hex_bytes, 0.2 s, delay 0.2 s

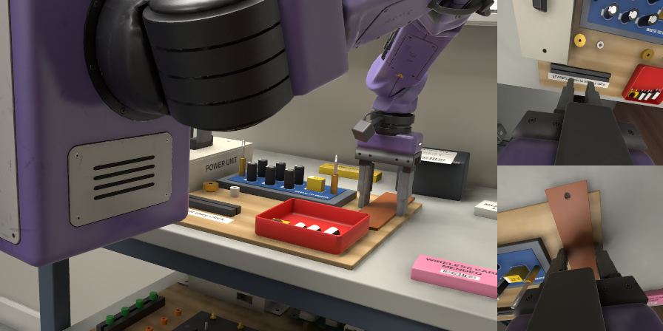R 235 268 905, 0 100 0, 86 0 -52, 53. L -79 164 909, 0 100 0, 85 0 -52, 25. Base. Camera 288, 1 23 97, 100 -5 0

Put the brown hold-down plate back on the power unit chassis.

8037F47038008008007D1800800800800800800BC9800800800
